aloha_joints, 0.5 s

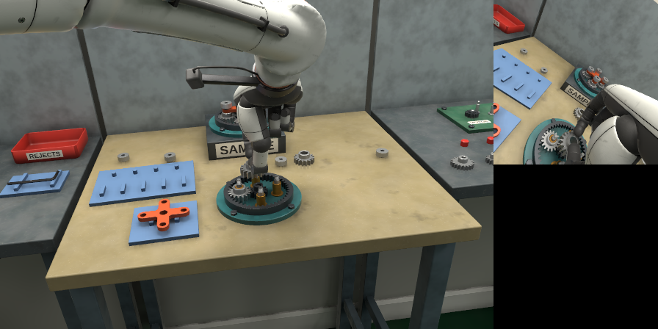R joints 40 14 95 23 58 -81, 599 -299 932, 3 3 -100, 99 11 3, 6, tips 24 47 155, 25 84 157, 9 64 89, -14 61 79, -31 59 72. Torso joints 363. Base. Camera -70 -291 1289, 88 1 -47, -2 -100 -6
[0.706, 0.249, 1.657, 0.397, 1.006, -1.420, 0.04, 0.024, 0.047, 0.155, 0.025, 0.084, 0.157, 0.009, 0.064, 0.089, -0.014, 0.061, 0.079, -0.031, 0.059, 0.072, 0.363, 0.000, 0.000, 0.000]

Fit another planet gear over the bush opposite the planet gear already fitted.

[0.745, 0.355, 1.541, 0.395, 1.015, -1.432, 0.00, 0.026, 0.056, 0.151, 0.027, 0.075, 0.152, 0.009, 0.064, 0.089, -0.014, 0.061, 0.079, -0.031, 0.059, 0.072, 0.363, 0.000, 0.000, 0.000]
